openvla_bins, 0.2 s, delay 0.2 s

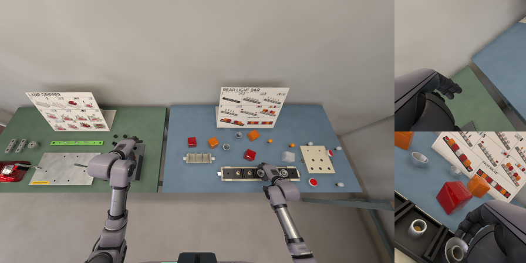R 400 259 823, 0 41 91, 0 -91 41, 43, tips 16 17 124, 23 75 125, 5 75 125, -12 43 56, -28 40 51. L -309 105 677, 0 41 91, 0 91 -41, 96, tips 15 12 123, 26 -105 124, 5 -106 125, -16 -106 122, -40 -102 103. Base. Head 0 66. Camera 892, 0 -41 -91

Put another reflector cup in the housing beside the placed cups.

128 128 128 128 128 128 149 128 127 128 129 129 128 128 130 128 128 127 132 129 126 132 128 128 128 128 128 128 255 128 128 128 128 128 128 128 128 128 128 128 128 128 128 128 128 128 128 128 128
